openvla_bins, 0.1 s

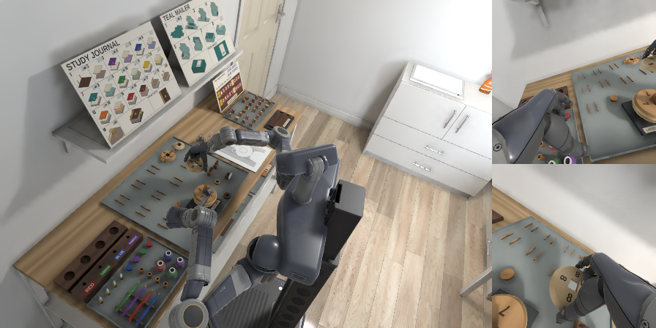R -233 2 1619, -24 77 59, -90 -40 17, 64, tips 15 -7 124, 15 100 125, 6 43 69, -10 41 61, -22 40 55. L -244 213 1333, -3 43 90, 94 33 -12, 59, tips 15 3 124, 15 -97 126, 6 -44 74, -10 -41 66, -21 -40 59. Base. Camera 1321, 15 -69 -70

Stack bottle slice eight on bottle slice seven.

136 132 112 128 128 128 131 128 128 128 128 128 128 128 128 128 128 128 128 128 128 128 128 128 128 128 128 128 157 128 128 128 128 128 128 128 128 128 128 128 128 128 128 128 128 128 128
